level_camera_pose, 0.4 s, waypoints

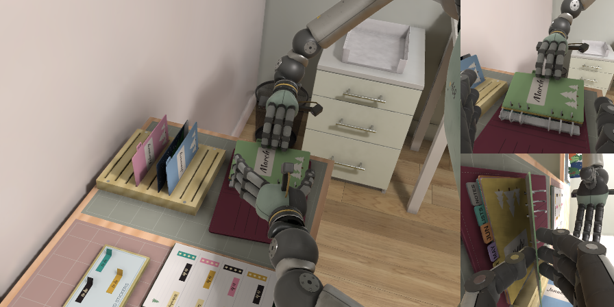R 141 690 879, -19 33 -93, -6 -95 -32, 0, tips 0 -10 145, 23 7 146, 0 7 146, -23 7 147. L 121 637 722, -5 16 99, 100 8 4, 126, tips 0 76 145, 23 -74 147, 0 -74 147, -23 -74 147. Base. Camera 747, 4 63 77, 100 -6 0
R535673470481533407494405468000t500500500i500500500m500500500r500500500 L530659431495516599600508504126t500500500i500500500m500500500r500500500 B500500500

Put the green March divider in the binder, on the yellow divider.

R535673470481533407494405468006t500497500i500503500m500503500r500503500 L530659431495515599600508504126
